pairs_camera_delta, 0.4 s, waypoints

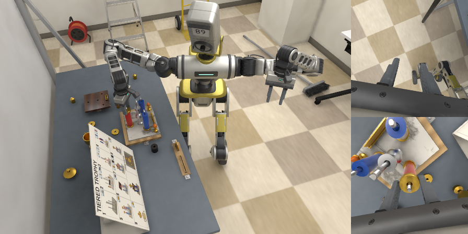R -253 -39 1366, 4 68 73, -24 72 -65, 40. L 434 -72 1158, -6 86 51, -94 -21 25, 42. Base. Camera 1106, -4 -68 -73

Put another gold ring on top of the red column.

R: position x=+0 y=+2 z=+2 grip=+15 | base forward=+0 left=+0 turn_left=+0.0
